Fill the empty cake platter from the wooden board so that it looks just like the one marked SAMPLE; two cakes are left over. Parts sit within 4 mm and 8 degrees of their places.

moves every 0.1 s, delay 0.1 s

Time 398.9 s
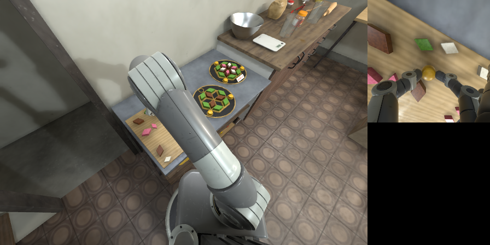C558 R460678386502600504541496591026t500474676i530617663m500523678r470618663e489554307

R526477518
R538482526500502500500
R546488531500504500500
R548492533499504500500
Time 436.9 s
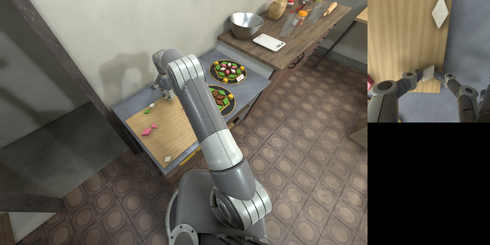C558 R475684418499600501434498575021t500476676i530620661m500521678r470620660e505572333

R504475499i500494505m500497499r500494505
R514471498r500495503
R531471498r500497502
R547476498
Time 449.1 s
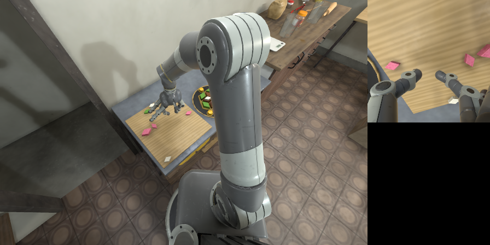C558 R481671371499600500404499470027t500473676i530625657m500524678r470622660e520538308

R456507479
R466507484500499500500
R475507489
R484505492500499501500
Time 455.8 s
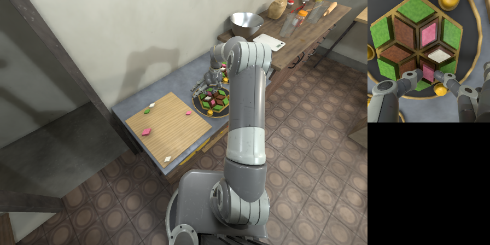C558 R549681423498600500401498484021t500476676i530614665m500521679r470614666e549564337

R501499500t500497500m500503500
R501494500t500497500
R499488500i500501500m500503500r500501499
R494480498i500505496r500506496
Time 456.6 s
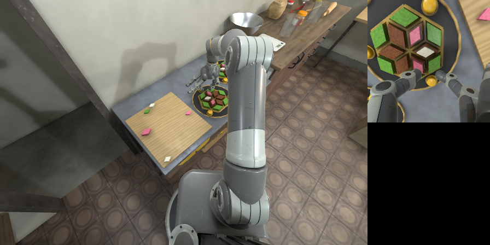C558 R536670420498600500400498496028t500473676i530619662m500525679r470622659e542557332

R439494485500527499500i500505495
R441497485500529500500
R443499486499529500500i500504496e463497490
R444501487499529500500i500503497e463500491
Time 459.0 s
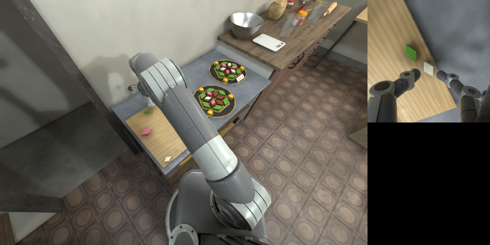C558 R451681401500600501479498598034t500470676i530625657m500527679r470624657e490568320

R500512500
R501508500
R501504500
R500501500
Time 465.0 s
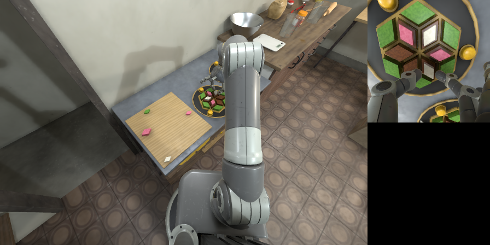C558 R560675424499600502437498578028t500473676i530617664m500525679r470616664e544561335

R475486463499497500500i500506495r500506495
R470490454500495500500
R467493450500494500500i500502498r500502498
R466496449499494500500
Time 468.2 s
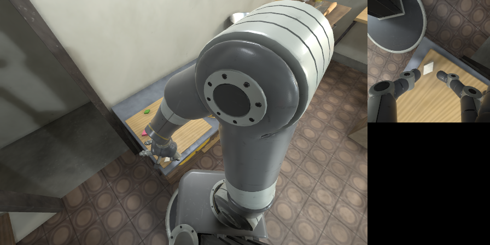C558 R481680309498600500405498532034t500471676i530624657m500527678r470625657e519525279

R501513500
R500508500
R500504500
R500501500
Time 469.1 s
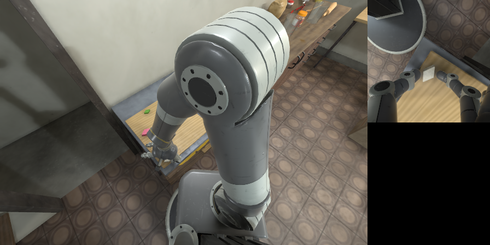C558 R481685309498600500405498533027t500473676i530624657m500524678r470625657e516527282

Rt500505500m500494500
Rt500505500m500494500
Rt500501500m500498499
Rt500502499i500497503m500496498r500497503
Ri500494505r500493505
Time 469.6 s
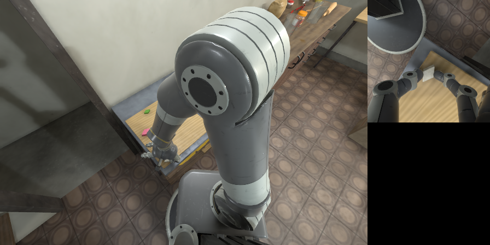C558 R481685309498600500405498533021t500476676i530624657m500521679r470625657e516527282

R500497500t500504499i500494505m500494499r500493505
R500492500m500495499r500495504
R501484501i500495503r500496503
R503476503
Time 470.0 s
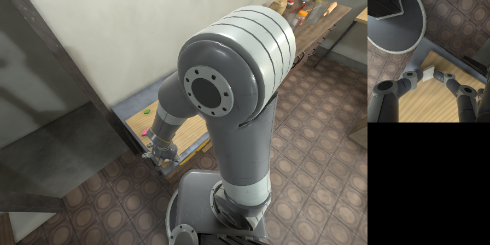C558 R482683309498600500405498533020t500476676i530618662m500520679r470618663e519525279

R510474512500503500500i500496503r500496503
R522476526500507500500
R531481538500512499500
R537486544500516499500
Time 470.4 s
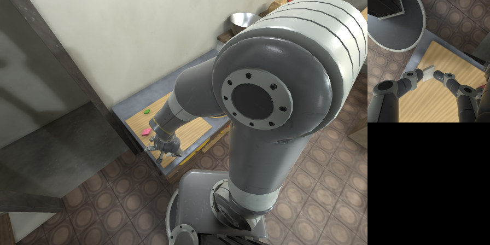C558 R488672317498600501408498540020t500477676i530614666m500520679r470613666e529522274

R539490547500519500500
R540492548500521500500
R540494548500523499500
R540496548500524499500
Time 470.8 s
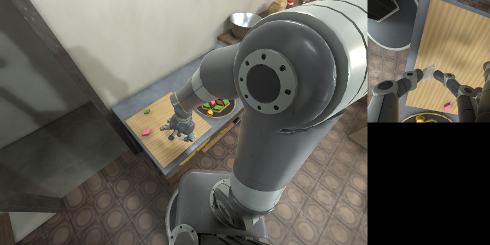C558 R506667338498600501424498565020t500477676i530613666m500520679r470613666e532523279

R540498548500525499500
R540499548501525499500
R539499548501525499500
R539500548501526499500
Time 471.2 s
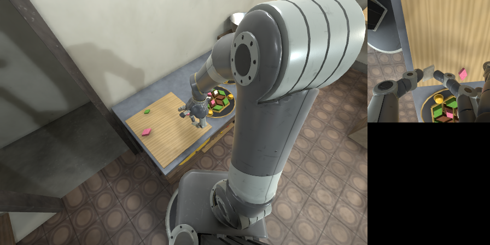C558 R524666359499600501455499589020t500477676i530613666m500520679r470613666e533527292

R540502549501525500500
R541503549501524500500e499518534
R540503548501524499500
R539504547501522499500
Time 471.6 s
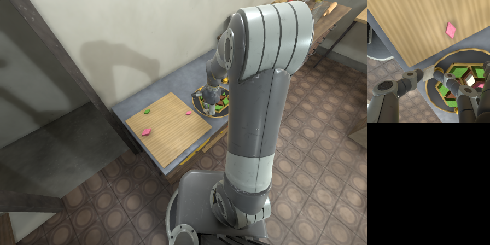C558 R543667380500600501492499600020t500477676i530613666m500520679r470613666e533535307

R538506545501519500500
R535508541501516500500
R529509535501513500500
R522510528501509500500
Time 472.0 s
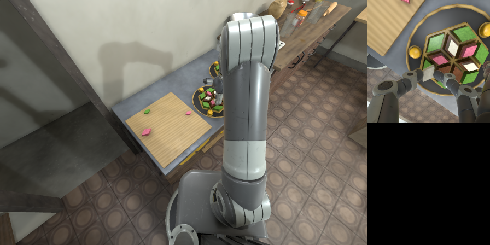C558 R559670399500600501521499598020t500477676i530613666m500520679r470613666e536546322

R514512518501506500500
R506514508
R501511502
R500507500501500499500
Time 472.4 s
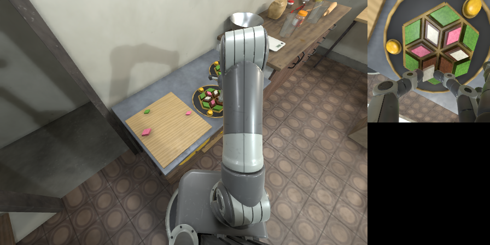C558 R565676406500600501528499596020t500477676i530613666m500520679r470613666e538552328

R500504499
hold
hold
hold
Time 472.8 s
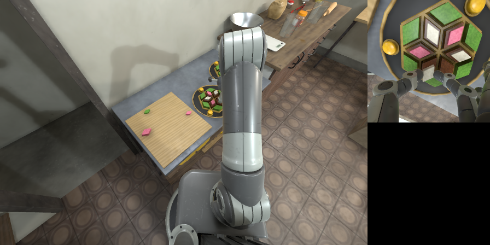C558 R565677406501600501528498596020t500477676i530613666m500520679r470613666e538552328

R499505501500501500500
R499510501500502500500
R499510501
R500507500
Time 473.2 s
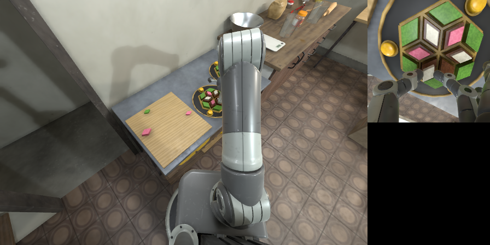C558 R565680406501600501530498595020t500477676i530613666m500520679r470613666e538553329

R500504499
hold
hold
hold
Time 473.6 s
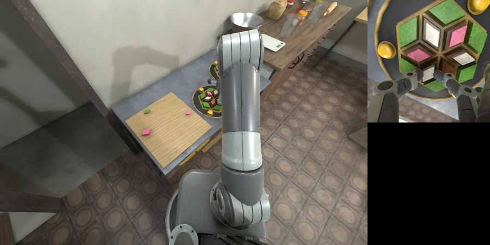C558 R564682406501600501530498595020t500477676i530613666m500520679r470613666e538554330

Rt500502499m500497499
R501501500t500501500m500499500
R500500500t500498500m500502500
R500499500t500497500m500503500
R500496500t500496500m500504500
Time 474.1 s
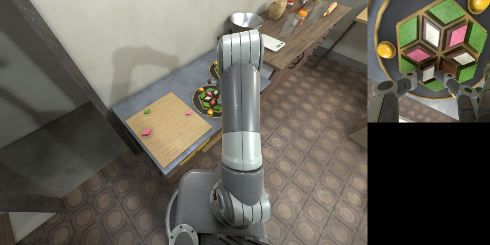C558 R564681406501600502530498595023t500476676i530613666m500522679r470613666e538554330

R500492500i500501499m500504500r500501499
R500489500t500499500i500506496m500502500r500506496
R500488500i500508494r500509494
R500489500i500508494m500500499r500508493
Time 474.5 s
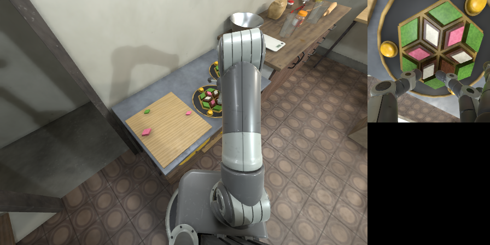C558 R565678406501600502530498595029t500473676i530618663m500525679r470617663e538552328

R500492500i500504496r500505496
R500496500i500505496r500505496
Ri500505496r500505496
hold
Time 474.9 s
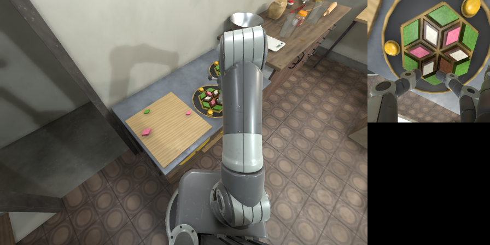C558 R564675406501600502530498595029t500473676i530621660m500525678r470623659e538551327

Ri500503497
R500500500500501500500t500496499i500501499m500504500r500501499
R496499498t500488499m500512500
R491497496500502500500t500488500m500512500
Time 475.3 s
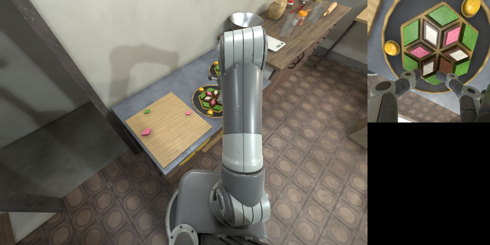C558 R564675406501600502531498595033t500471676i530625657m500527678r470623658e537551327

R484495493500505500500
R478494491500507500500
R469494487500511500500
R461494484500515500500
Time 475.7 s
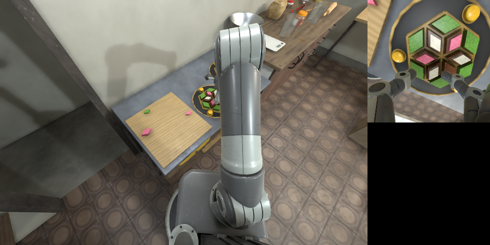C558 R556673402501600502539498592053t500461676i530625657m500537678r470623658e531547322

R455494482500517500500
R453496480499519500500
R452499479499521501500e469495482
R452503480499521501500
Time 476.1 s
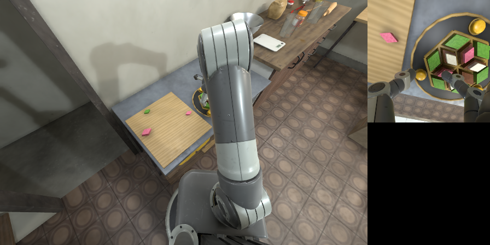C558 R536671394501600501563498577054t500461676i530625657m500538678r470623658e519543314

R456505482499517500500
R463506484500513500500
R472508488500510500500
R480508491499507500500
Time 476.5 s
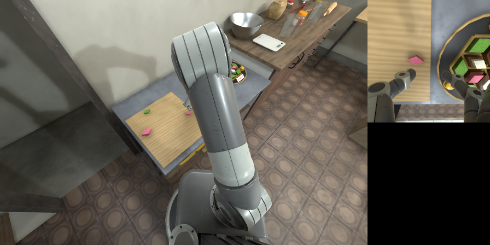C558 R518673387501600501581499559054t500461676i530625657m500538678r470623658e509543309

R487507495
R492504497500501501500
R497502498
hold
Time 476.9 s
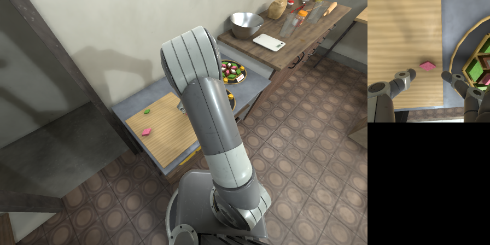C558 R512676385501600500584499555054t500461676i530625657m500538678r470623658e507544308

R500500500500500500500
hold
R500501500
R501508501
R501515501
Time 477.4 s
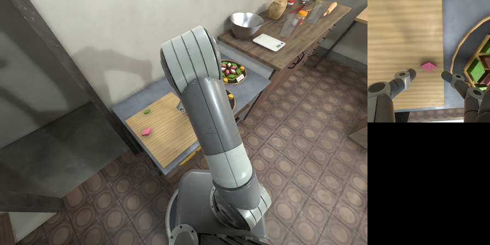C558 R512677385501600501584499555054t500461676i530625657m500538678r470623658e506544309

R500518500
R500516500
R500513500
R500508500
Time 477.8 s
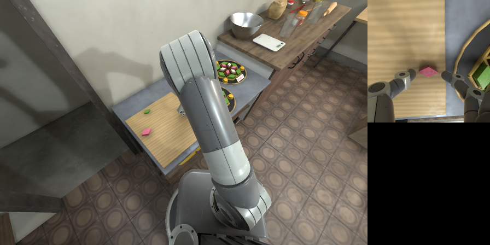C558 R512684385501600500584499555054t500461676i530625657m500538678r470623658e505548313

R500504500
R500501499500501500500
hold
hold
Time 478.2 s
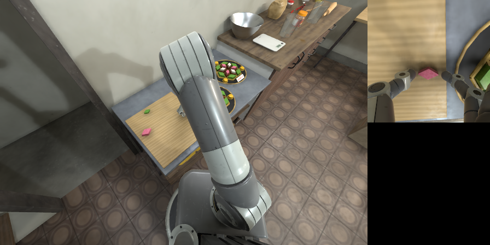C558 R512685385501600500584499554054t500461676i530625657m500538678r470623658e505548313

Rt500504500m500496500
Rt500505500m500495500
Rt500505500m500495500
Rt500505500m500495500
Rt500505500m500495500
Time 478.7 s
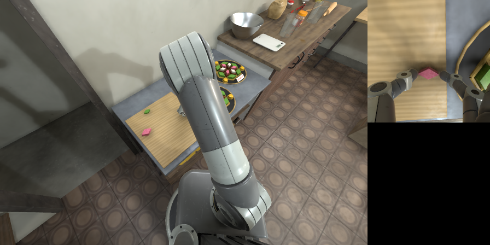C558 R512685385501600500584499554043t500466676i530625657m500532678r470623658e505548313

Rt500501500m500499500
Rt500502499i500497502m500496499r500500499
Ri500495505r500498502
R500499500t500504499i500493506m500495499r500497502
R500495500i500493506r500499501
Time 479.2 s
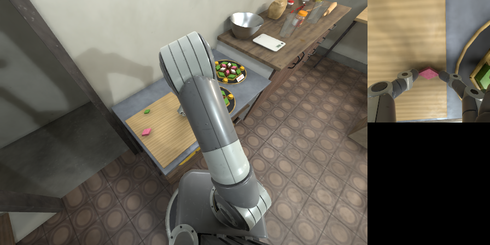C558 R512685385501600500584499554042t500466676i530620661m500532678r470619662e505548313

R500489500
R501480501
R505473503r500500499
R517471510500502500500
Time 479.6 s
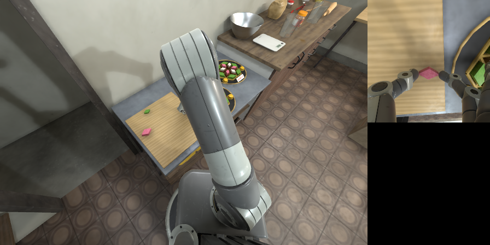C558 R513677385501600501584499554042t500467676i530616665m500532678r470618663e507544310

R530473518500505500500
R541479524499508500500r500496503
R547485528499510500500
R551492530500510500500
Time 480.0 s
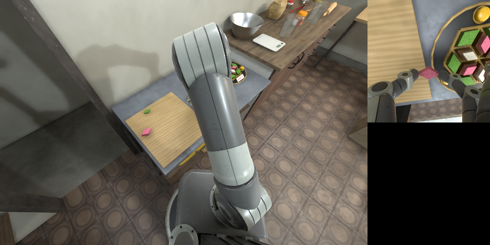C558 R530667395501600500590499544042t500467676i530616665m500532678r470615665e514544314

R552497530500510500500
R551500530500511500500
R550503529501511500500
R546507527501509500500
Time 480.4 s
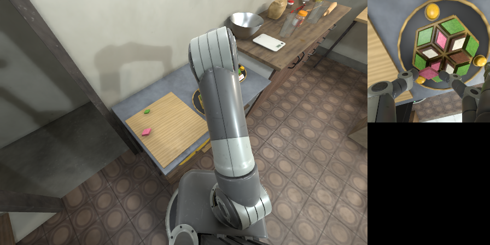C558 R553667408501600500596500529042t500467676i530616665m500532678r470613666e523553326

R541510524501507500500
R532513519501506500500
R522514513501504499500
R511514507501502499500
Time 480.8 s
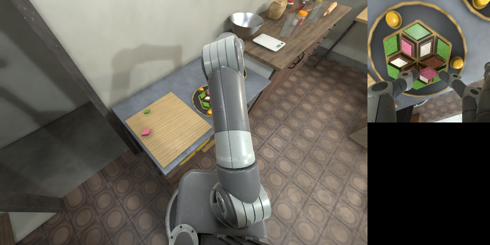C558 R568672416501600499598499520042t500467676i530616665m500532678r470613666e530562335

R503513502
R500510500
R500505499
R500502499
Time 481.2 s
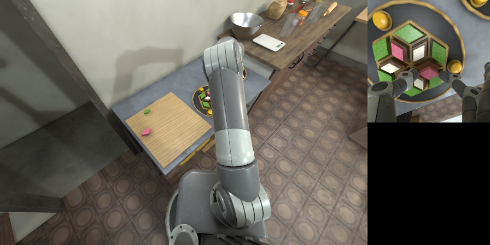C558 R569677417501600500598499519042t500467676i530616665m500532678r470613666e531564336

hold
hold
R499505500
R499510500
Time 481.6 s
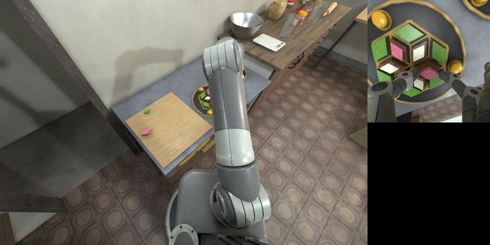C558 R568678417501600500598499519042t500467676i530616665m500532678r470613666e531564337

R500511500e497506504
R500507500500501500500e497505503
R500503500e499502501
hold
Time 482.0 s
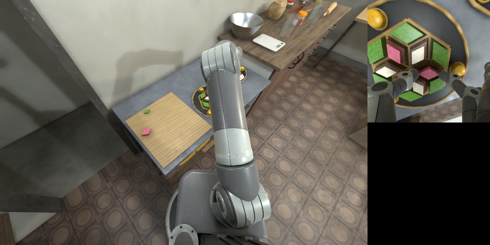C558 R568681417501600500598499518042t500467676i530616665m500532678r470613666e530567338

hold
R500501500t500502499m500497499
Rt500501500m500499500
Rt500499500m500501500
R500498499t500498500m500502500
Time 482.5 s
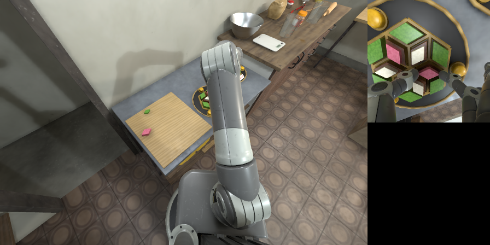C558 R568682417501600500598499518042t500466676i530616665m500532678r470613666e530567338

R500494499t500496500m500503500
R500488500t500495500m500504500
R499479500t500488500i500504496m500511500r500505496
R498471500t500487500i500507495m500513500r500508494
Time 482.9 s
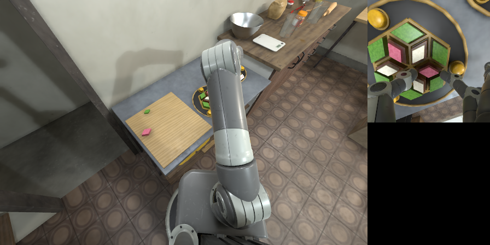C558 R568678417501600500598499518050t500462676i530615665m500536678r470613666e530564336

R495462498t500489500i500507494r500509493
R490454495i500506495r500507495
R480450491
R469452487r500502498
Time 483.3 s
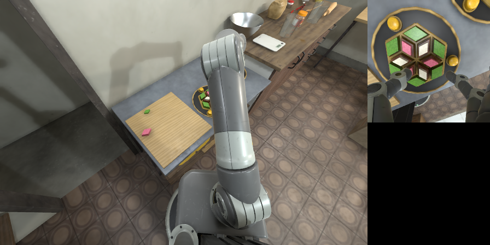C558 R565660415501600501598499518073t500451676i530623658m500547678r470624658e527554328

R459462482i500501499
R452471479r500503497
R447482478
R446490477
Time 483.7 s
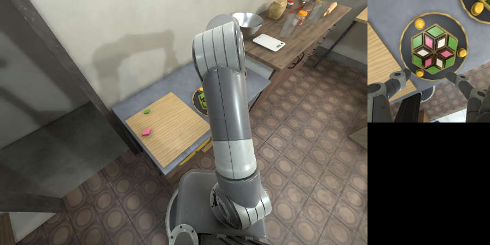C558 R546644408501600501598499518074t500450676i530624657m500548678r470622660e519543315

R450498479e479491478
R457503482e482495483
R467507486e487498488
R476507489
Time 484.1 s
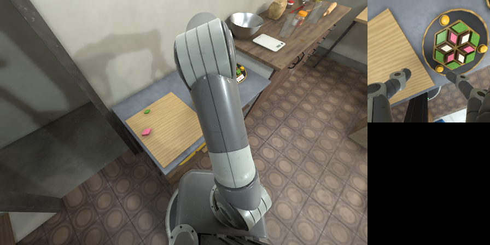C558 R525643399501600501598499518074t500450676i530624657m500548678r470622659e511540306

R484506493
R490504496
R495502498
hold
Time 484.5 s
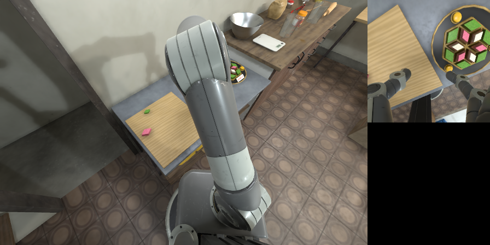C558 R518646397501600500598499518074t500450676i530624657m500548678r470622659e509540305

R501500500
hold
hold
hold
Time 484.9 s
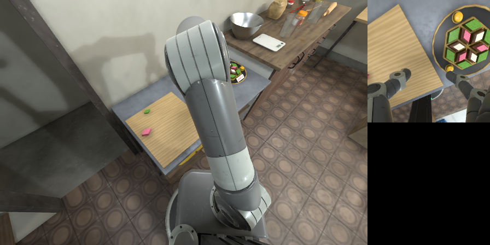C558 R519646396501600500598499518074t500450676i530624657m500548678r470622659e509540305

hold
hold
hold
hold
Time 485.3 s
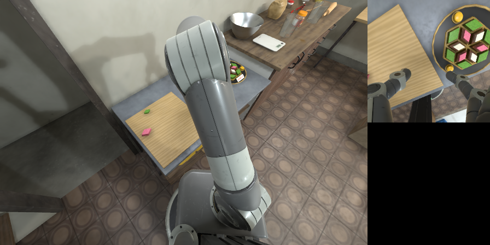C558 R519646397501600500598499518074t500450676i530624657m500548678r470622659e509540305

hold
hold
